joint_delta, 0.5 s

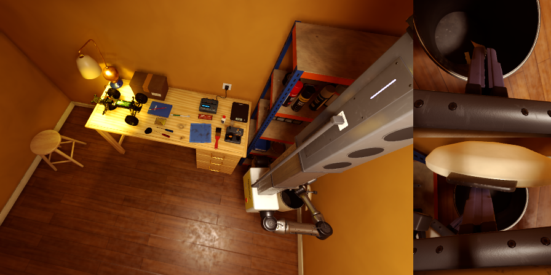R joints 94 11 -111 114 -134 83 113, 484 24 581, 64 0 -77, 0 -100 0, 0. L joints -1 6 -12 118 30 -81 -16, 431 100 425, 41 -52 -74, -62 -76 20, 2. Torso joints 118. Base. Camera -464 -269 2287, 3 44 -90, 100 0 3

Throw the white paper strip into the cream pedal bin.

R500500500500500500500501 L523465461391474574476502 B500500500
